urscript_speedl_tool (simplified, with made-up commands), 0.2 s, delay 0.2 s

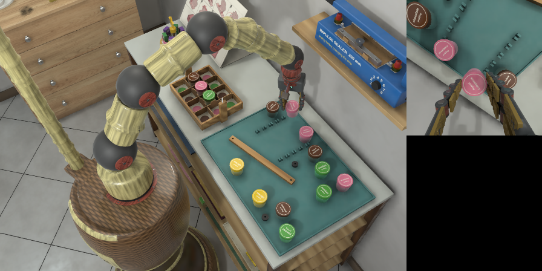R 249 1253 1003, 12 99 7, -93 9 35, 52. Base. Camera 2199, -7 82 57, 100 8 0

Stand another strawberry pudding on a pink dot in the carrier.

speedl(in_tool([-0.049, 0.210, -0.068, -0.22, 0.23, 0.02]), a=5)
rq_move(162)
set_base([0.000, 0.000, 0.00])
